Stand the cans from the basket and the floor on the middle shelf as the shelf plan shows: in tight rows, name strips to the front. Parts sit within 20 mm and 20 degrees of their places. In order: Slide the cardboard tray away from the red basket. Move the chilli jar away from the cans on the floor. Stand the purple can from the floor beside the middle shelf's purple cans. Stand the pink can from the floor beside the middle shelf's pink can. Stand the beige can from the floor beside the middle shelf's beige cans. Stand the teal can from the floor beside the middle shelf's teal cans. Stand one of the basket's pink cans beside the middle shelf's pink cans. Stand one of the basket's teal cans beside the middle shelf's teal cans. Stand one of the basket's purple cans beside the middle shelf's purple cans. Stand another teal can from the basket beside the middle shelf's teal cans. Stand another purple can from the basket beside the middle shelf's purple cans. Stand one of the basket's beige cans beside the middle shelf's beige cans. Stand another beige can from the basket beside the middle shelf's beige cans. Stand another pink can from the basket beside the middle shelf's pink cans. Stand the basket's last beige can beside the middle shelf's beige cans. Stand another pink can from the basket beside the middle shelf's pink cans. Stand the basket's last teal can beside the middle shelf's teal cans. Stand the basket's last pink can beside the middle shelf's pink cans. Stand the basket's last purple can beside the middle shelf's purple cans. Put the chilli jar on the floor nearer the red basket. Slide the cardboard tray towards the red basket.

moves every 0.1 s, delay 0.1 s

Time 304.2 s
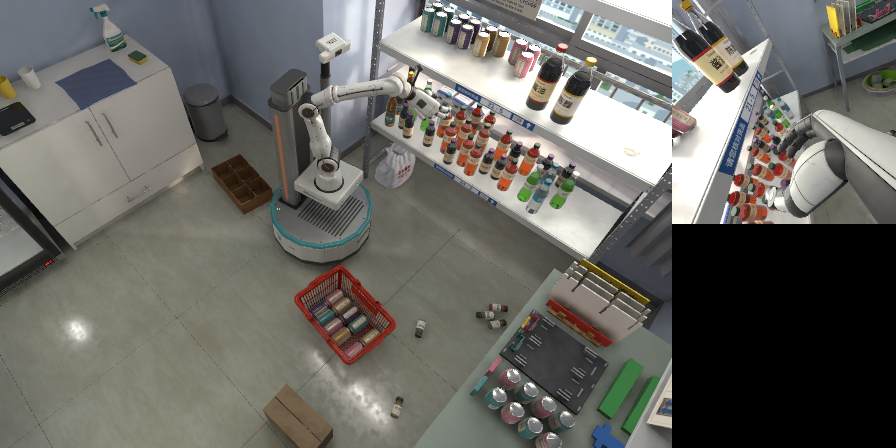C553 R630829671560551562554532422064t521524677i534610678m509609678r486557594l470556585e474823667

R504543473501508510500
R502544473501509510500
R500543473501509509500
R498544473501509509500
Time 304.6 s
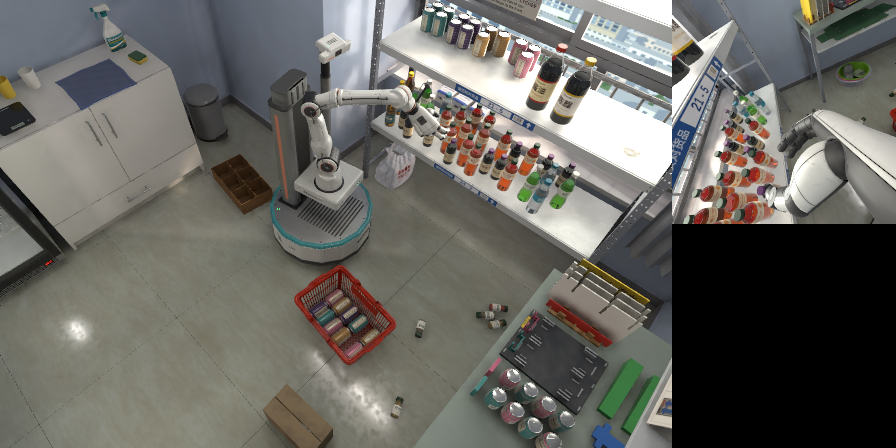C553 R631849658559558556538541417064t521524677i534610678m509609678r486557594l470556585e477823668

R496543473501509510500
R493543474501509510500
R491543475501509509500
R489543475501509509500
